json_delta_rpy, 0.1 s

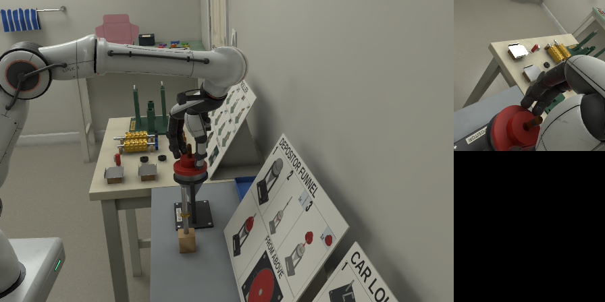R 537 216 182, -1 1 -100, -59 81 1, 61, tips 23 25 177, 34 108 178, 9 108 178, -14 58 86, -31 56 79. Base. Camera 607 -901 675, 2 92 -40, 100 -3 -2

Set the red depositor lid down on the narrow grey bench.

{"arm": {"position": {"x": -0.1, "y": 0.3, "z": -0.1}, "rotation": {"roll": -0.1, "pitch": 0.1, "yaw": -7.6}, "ring": {"ring_x": -1.0, "ring_y": 0.5, "ring_z": 1.8}, "little": {"little_x": 0.0, "little_y": 0.8, "little_z": 1.4}}}
